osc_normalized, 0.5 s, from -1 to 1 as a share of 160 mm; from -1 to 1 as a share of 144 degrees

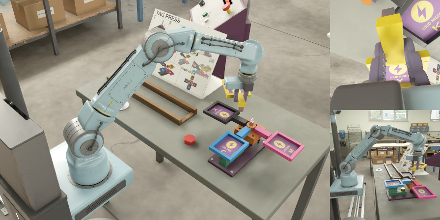R 587 -295 157, 0 0 -100, -73 68 0, 23. Base. Camera -394 -836 952, 56 55 -62, 70 -72 0

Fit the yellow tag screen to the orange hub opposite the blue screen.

[0.040, -0.467, -0.054, 0.000, 0.000, -0.249, 0.63, 0.000, 0.000, 0.000]
